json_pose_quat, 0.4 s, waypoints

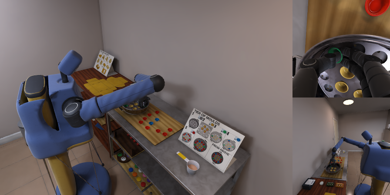R 737 120 48, 21 10 -97, -88 -42 -24, 0, tips 0 -11 177, 15 8 178, -15 9 178. Base. Camera 60 -1252 1093, 39 76 -52, 90 -44 2
{"arm": {"position": [0.737, 0.120, 0.048], "rotation": [0.102, -0.841, 0.528, -0.063], "gripper": 0.000, "thumb": [0.000, -0.011, 0.177], "index": [0.015, 0.008, 0.178], "middle": [-0.015, 0.009, 0.178]}, "base": [0.000, 0.000, 0.000]}

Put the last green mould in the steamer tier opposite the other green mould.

{"arm": {"gripper": 0.009, "thumb": [0.000, -0.017, 0.177], "index": [0.015, 0.015, 0.178], "middle": [-0.015, 0.015, 0.178]}}
